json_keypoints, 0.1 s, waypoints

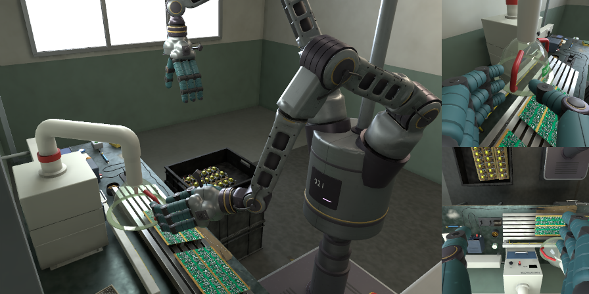R 483 -620 1305, 0 0 -100, 0 100 0, 202, tips 0 -119 232, 37 116 235, 0 116 235, -37 116 235. L 778 -186 1031, 54 -76 -35, -81 -58 0, 54, tips 0 45 232, 37 -37 235, 0 -37 235, -37 -37 235. Camera 1162 730 1749, -50 -75 -44, -83 55 1
{"right": {"points": [482.8, -620.4, 1425.3, 482.7, -731.2, 1305.2, 482.7, -509.5, 1305.3], "thumb": [0.0, -119.0, 232.1], "index": [36.8, 116.3, 234.7], "middle": [0.0, 116.3, 234.7], "ring": [-36.8, 116.3, 234.7]}, "left": {"points": [712.5, -94.2, 1073.2, 747.7, -207.2, 1030.9, 807.8, -164.1, 1030.6], "thumb": [0.0, 45.0, 232.1], "index": [36.8, -37.3, 234.7], "middle": [0.0, -37.3, 234.7], "ring": [-36.8, -37.3, 234.7]}}

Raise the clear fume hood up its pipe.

{"right": {"points": [482.3, -620.9, 1425.3, 482.2, -731.6, 1305.2, 482.3, -509.9, 1305.4]}, "left": {"points": [718.2, -103.3, 1068.6, 757.9, -213.3, 1026.8, 809.8, -176.1, 1026.8], "thumb": [0.0, 39.8, 231.9], "index": [36.9, -36.0, 234.6], "middle": [0.0, -36.0, 234.6], "ring": [-36.9, -36.0, 234.6]}}
